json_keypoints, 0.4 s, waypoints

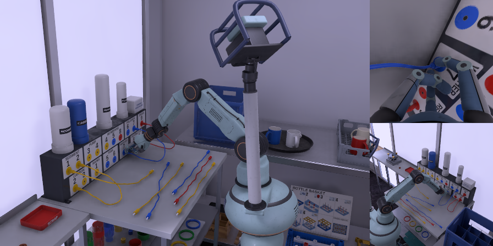R 687 -147 36, 71 10 -70, 70 -10 70, 27, tips 0 28 100, 16 7 143, -17 8 144. Base. Camera -283 1545 889, 33 -88 -33, -93 -36 2
{"arm": {"points": [601.7, -158.7, 119.7, 670.1, -144.4, 19.3, 703.6, -149.0, 52.7], "thumb": [0.0, 28.3, 100.3], "index": [16.5, 7.2, 143.0], "middle": [-17.3, 7.8, 144.1]}, "base": [0.0, 0.0, 0.000]}

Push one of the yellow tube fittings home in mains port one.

{"arm": {"points": [601.4, -159.4, 123.7, 667.9, -144.4, 22.0, 702.7, -149.3, 55.6], "thumb": [0.0, 28.3, 102.0], "index": [16.9, 9.5, 146.5], "middle": [-17.4, 9.1, 146.5]}, "base": [0.1, 0.0, 0.000]}
